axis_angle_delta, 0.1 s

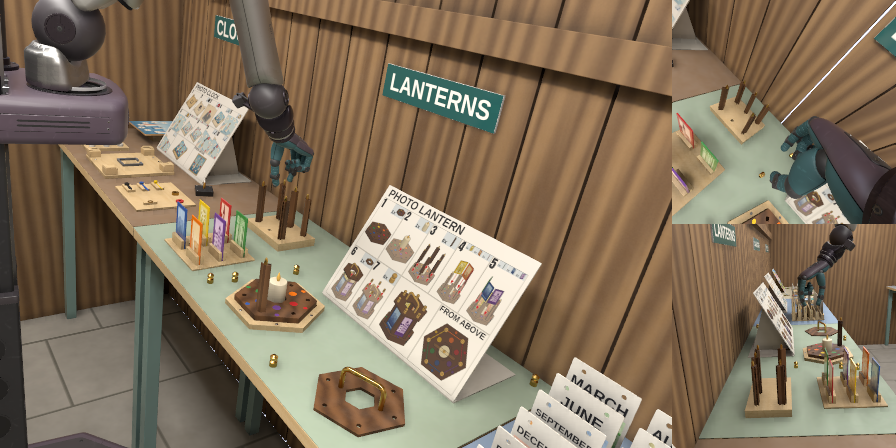R 506 -7 245, 1 10 -99, 90 43 5, 20, tips 15 22 124, 15 71 125, 6 43 74, -9 40 66, -21 39 59. Base. Camera -48 -1111 646, 51 78 -37, 86 -48 16

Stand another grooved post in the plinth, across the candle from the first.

position: 2.9 5.9 0.0; rotation: -0.12 -0.06 -0.99 8.1; gripper: 2.0; thumb: 0.0 0.0 0.0; index: 0.0 0.0 0.0; middle: 0.0 0.0 0.0; ring: 0.0 0.0 0.0; little: 0.0 0.0 0.0
base: 0.0 0.0 0.0
